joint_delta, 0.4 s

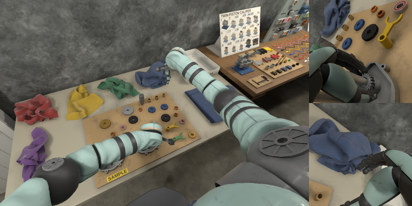R joints 41 42 -18 62 49 -75 54, 615 -430 160, -1 0 -100, 91 -41 -1, 69, tips 13 -1 105, 20 80 105, 6 80 105. L joints 65 -14 -90 52 44 -62 91, 388 -224 45, 0 0 -100, -87 49 0, 30, tips 13 -17 105, 20 -60 106, 6 -60 105. Torso joints 360. Base. Camera 78 -42 689, 57 -33 -75, -49 -87 1

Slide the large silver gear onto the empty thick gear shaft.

R499481493533484466546499t500500500i500500500m500500500 L533533524582539435524499t500499500i500499500m500500500 T499 B500500500
